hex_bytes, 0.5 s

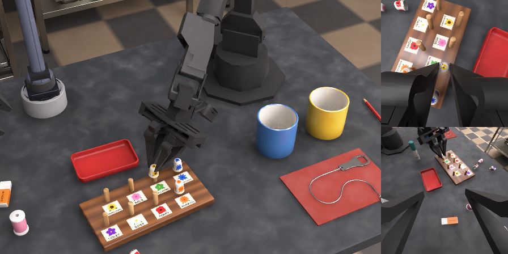R -349 720 828, 75 66 1, 5 -3 -100, 66. L -73 850 842, -35 87 -35, -71 0 71, 16. Camera 907, 0 67 75, 100 1 0

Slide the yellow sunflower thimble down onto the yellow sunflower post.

8008008008008008000009F783874B800815809CE8
